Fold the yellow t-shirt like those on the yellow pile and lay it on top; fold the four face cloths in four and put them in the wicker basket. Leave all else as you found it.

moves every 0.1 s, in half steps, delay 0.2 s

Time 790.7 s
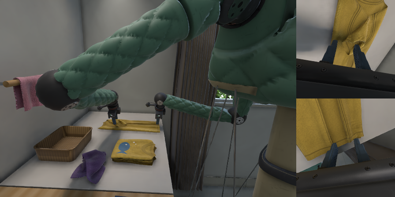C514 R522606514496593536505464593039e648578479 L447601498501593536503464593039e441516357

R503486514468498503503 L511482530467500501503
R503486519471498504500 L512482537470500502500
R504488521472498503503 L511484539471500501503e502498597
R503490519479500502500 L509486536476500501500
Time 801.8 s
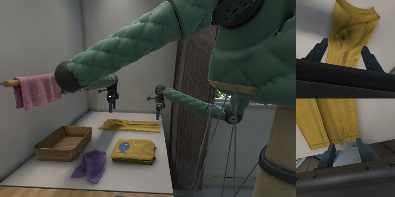C514 R522603520493600500504500600050e643578480 L440585508500600500504500600080e438510383

R530498528500506500500 L528496546500506500500e513504561 B497503516
R533498530500506500500 L532498549500506500500 B496503518
R538498535500508500500 L537496555500508500500 B496503520
R540498536500508500500 L538496561500508500500 B496503521
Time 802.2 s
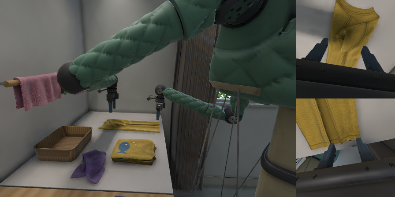C514 R522603520493600500504500600050e643578481 L439585508500600500504500600080e439511383

R542496539501508502500 L540494565501510502500 B496503523
R543496541501510502500 L541498567501510502500 B495504524
R545498540500510500500 L541498567500510500500e520504579 B495504524
R545498540500510500500 L542496569500508500500e520502584 B495504524
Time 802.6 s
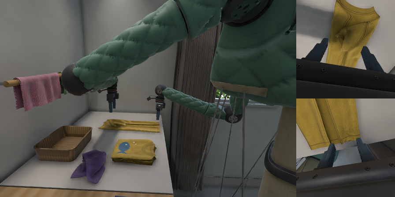C514 R522603520493600500504500600050e644577482 L440585508500600500504500600080e443512383

R546498542500510500500 L543496570500508500500 B495504525
R547498544500510500500 L543496570500510500500 B495504525
R543498541500508500500 L540496565501510502500 B496504524
R541498537500508500500 L539496563501510502500 B496504523
